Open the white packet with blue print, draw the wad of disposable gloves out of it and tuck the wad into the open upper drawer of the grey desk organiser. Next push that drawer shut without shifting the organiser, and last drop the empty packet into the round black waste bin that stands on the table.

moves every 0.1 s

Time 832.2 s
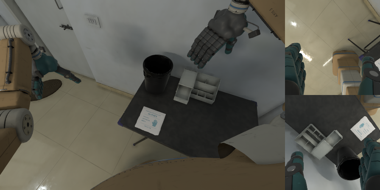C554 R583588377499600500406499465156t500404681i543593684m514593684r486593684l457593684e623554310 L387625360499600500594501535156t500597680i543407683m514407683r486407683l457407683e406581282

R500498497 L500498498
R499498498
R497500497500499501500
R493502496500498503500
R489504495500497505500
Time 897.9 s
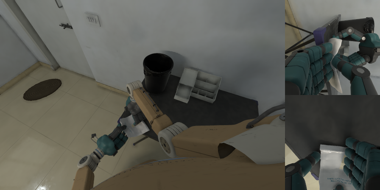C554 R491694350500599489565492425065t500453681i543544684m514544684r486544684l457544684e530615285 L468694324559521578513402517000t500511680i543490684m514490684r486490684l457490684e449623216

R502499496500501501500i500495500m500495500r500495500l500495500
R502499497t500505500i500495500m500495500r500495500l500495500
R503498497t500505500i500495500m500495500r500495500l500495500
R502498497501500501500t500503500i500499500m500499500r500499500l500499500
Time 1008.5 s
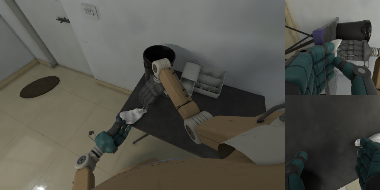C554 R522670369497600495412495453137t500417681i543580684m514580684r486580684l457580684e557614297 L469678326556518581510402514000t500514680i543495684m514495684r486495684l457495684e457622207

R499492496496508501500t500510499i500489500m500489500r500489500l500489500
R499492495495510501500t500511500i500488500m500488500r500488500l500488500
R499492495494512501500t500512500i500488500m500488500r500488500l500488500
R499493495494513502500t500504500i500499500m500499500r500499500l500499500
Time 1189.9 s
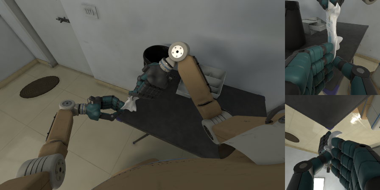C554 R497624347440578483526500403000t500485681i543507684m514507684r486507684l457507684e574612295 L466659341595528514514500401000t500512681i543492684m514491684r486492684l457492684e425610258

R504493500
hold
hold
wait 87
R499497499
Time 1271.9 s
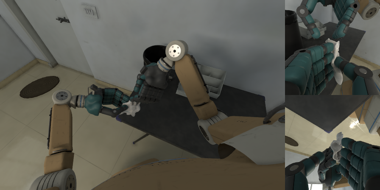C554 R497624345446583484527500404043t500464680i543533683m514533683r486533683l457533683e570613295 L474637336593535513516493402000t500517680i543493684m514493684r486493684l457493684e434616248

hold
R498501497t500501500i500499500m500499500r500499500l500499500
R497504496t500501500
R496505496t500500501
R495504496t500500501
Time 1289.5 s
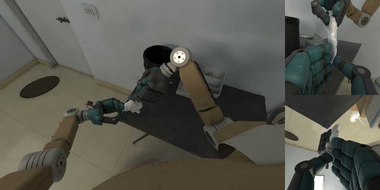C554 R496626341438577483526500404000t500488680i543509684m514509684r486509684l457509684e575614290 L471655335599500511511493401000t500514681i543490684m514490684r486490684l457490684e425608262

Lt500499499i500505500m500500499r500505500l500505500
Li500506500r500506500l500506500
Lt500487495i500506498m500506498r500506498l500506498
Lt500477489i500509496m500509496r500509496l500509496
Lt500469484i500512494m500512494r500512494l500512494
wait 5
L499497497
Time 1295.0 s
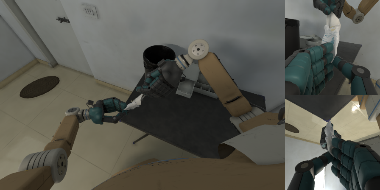C554 R506615344428567481526499403000t500490680i543508684m514508684r486508684l457508684e597603294 L472653336599499511511493401000t500513681i543492684m514492684r486492684l457492684e425608262

Rt500525486
hold
R503494500501500499500
hold
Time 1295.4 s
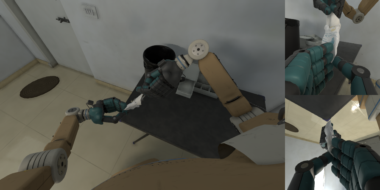C554 R506615344428567480526499403000t500490680i543508684m514508684r486508684l457508684e597603294 L472653336599499511511493401000t500513681i543492684m514492684r486492684l457492684e425608262

hold
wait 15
R501496500
R498499499
R496501498
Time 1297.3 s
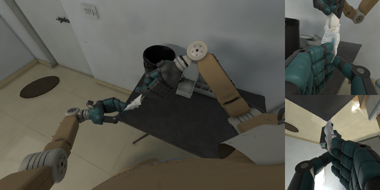C554 R505616344428567480526500403000t500490680i543508684m514508684r486508684l457508684e595604294 L472654336599500511511493401000t500513681i543492684m514492684r486492684l457492684e425608262

R496502498
R497502498
R497502498
R498501499
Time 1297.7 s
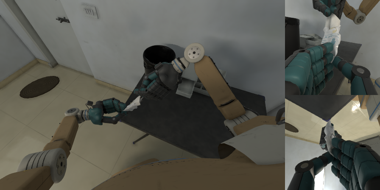C554 R503618343428567480526500403000t500490680i543508684m514508684r486508684l457508684e592607293 L471654335599500511511493401000t500513681i543492684m514492684r486492684l457492684e425608262

R499499499
hold
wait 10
L500497498
hold
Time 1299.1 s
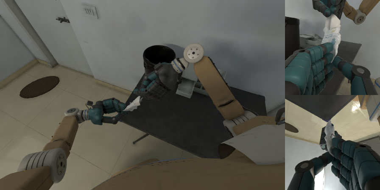C554 R503618343428567480526500403000t500490680i543508684m514508684r486508684l457508684e592607292 L471654336599500511511493401000t500513681i543492684m514492684r486492684l457492684e425608261

hold
hold
L498499497
R499499498 L497500496t500480489i500506496m500507496r500506496l500506496
Lt500498496i500495498m500495498r500495498l500495498
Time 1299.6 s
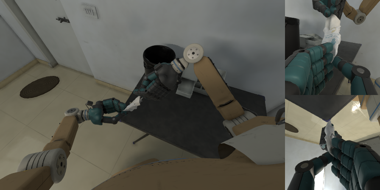C554 R503618343428567480526500403000t500490680i543508684m514508684r486508684l457508684e591607292 L471654335599500511511493401000t500512681i543491684m514491684r486491684l457491684e425608261

R499499498 Lt500512499i500487499m500487499r500487499l500487499
R499499499 Lt500515500i500487500m500486500r500487500l500487500
R498500499 Lt500515502
Lt500509501m500495500
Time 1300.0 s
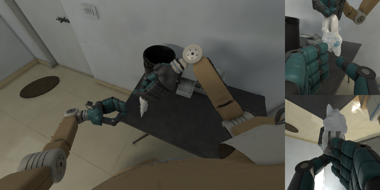C554 R502619343428567480526500404000t500490679i543508684m514508684r486508684l457508684e591608292 L471655335599500511511493401020t500524680i543477683m514477683r486477683l457477683e425608261

L500497498
Lt500502500
L500497498t500503500i500497500m500497500r500497500l500497500
L496497498t500508500i500492500m500492500r500492500l500492500
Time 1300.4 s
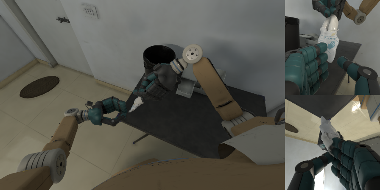C554 R502619343428567480526500404000t500490679i543508684m514508684r486508684l457508684e590608292 L471654335599500511511493401026t500527680i543475683m514475683r486475683l457475683e425608261

L492497497
L489498496
L488497496
L487495497
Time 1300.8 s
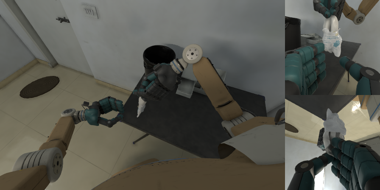C554 R502619343429567480526500403000t500490679i543508684m514508684r486508684l457508684e590608292 L466654335599500511511493401039t500533680i543469684m514469684r486469684l457469684e422607262

L485494496
L484492495
L485489495
L485485494
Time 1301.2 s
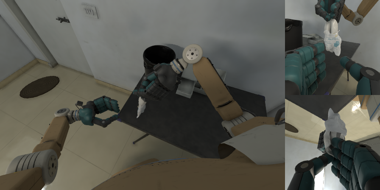C554 R502619343428567480526500404000t500490679i543508684m514508684r486508684l457508684e591608292 L459651334599501511511493401039t500534680i543469684m514469684r486469684l457469684e419607260

L483482494
L483480493
L484481494
L490487496
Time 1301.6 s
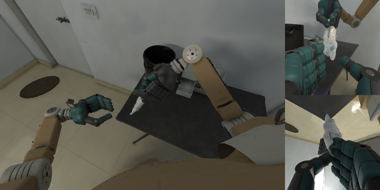C554 R502619343428567480526500404000t500490679i543508684m514508684r486508684l457508684e591608292 L452644332599501511511493401039t500534680i543469684m514469684r486469684l457469684e416610254

L496494498
hold
hold
hold
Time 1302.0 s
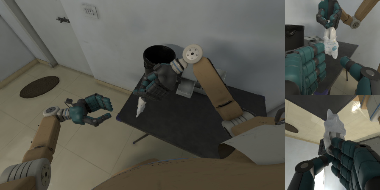C554 R502619343429567480526500404000t500490679i543508684m514508684r486508684l457508684e591608292 L452644332599500511511493401039t500534680i543469684m514469684r486469684l457469684e415609254

R500498498
hold
L500498499
R500498498
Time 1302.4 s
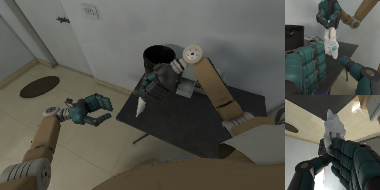C554 R502619343428567480526500404000t500490679i543508684m514508684r486508684l457508684e591608292 L452644332599500511511493401039t500534680i543469684m514469684r486469684l457469684e415609254

hold
hold
hold
hold
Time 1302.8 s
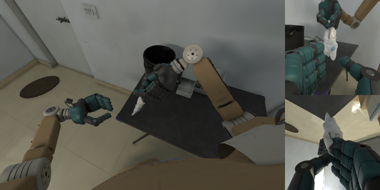C554 R502619343428567480526500403000t500490679i543508684m514508684r486508684l457508684e591608292 L452644332599500511511493401039t500534680i543469684m514469684r486469684l457469684e415609255

hold
R494498497
R487497495
R484496493
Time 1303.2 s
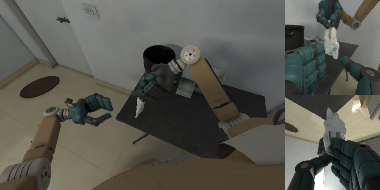C554 R499619342428567480526500403000t500490679i543508684m514508684r486508684l457508684e588609292 L452644332599500511511493401039t500534680i543469684m514469684r486469684l457469684e415609254

R484496493
R484496494
R484496494
R485496494
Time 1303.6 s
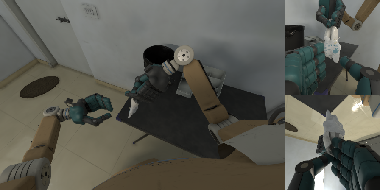C554 R492618340429567480526500404000t500490679i543508684m514508684r486508684l457508684e579613291 L452644332599500511511493401039t500534680i543469684m514469684r486469684l457469684e415609254

R486497494
R491497496
hold
hold
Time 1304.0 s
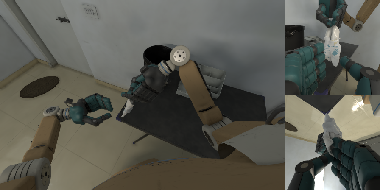C554 R489618339429567480526500404000t500490679i543508684m514508684r486508684l457508684e574614290 L452644332599500511511493401039t500534680i543469684m514469684r486469684l457469684e415609255

hold
hold
hold
hold
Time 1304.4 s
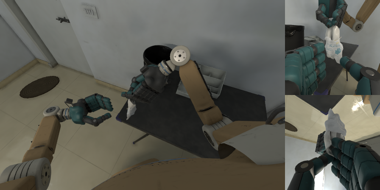C554 R489618339429567480526500404000t500490679i543508684m514508684r486508684l457508684e574614290 L452644332599500511511493401039t500534680i543469684m514469684r486469684l457469684e415609254

R500499499
R500499500
hold
hold
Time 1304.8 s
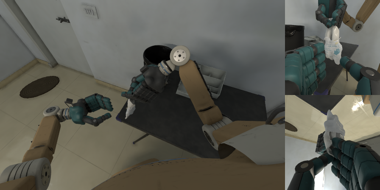C554 R489618339429567480526500404000t500490679i543508684m514508684r486508684l457508684e574614291 L452644332599500511511493401039t500534680i543469684m514469684r486469684l457469684e415609254

hold
hold
hold
hold
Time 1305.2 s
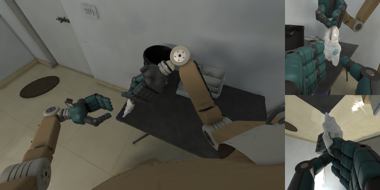C554 R489618339429567480526500404000t500490679i543508684m514508684r486508684l457508684e574614291 L452644332599500511511493401039t500534680i543469684m514469684r486469684l457469684e415609255

hold
hold
hold
hold
